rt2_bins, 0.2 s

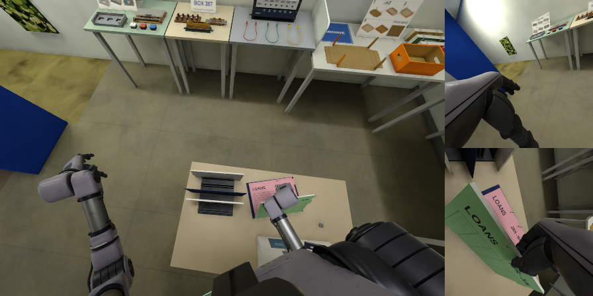R 119 -347 976, -58 -35 -74, 81 -20 -54, 1, tips 15 38 124, 21 54 125, 5 54 125, -12 43 55, -28 40 51. L 575 432 1166, 14 -6 -99, -92 -39 -11, 96, tips 15 12 123, 26 -105 124, 5 -106 125, -16 -106 122, -40 -102 103. Base. Camera 212 -21 1820, 34 -14 -93, -37 -93 0

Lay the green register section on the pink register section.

0 133 127 124 128 131 128 255 128 128 128 128 128 128 128 128 128 128 128 128 128 128 128 128 128 128 128 128 128 0 128 128 128 128 128 128 128 128 128 128 128 128 128 128 128 128 128 128
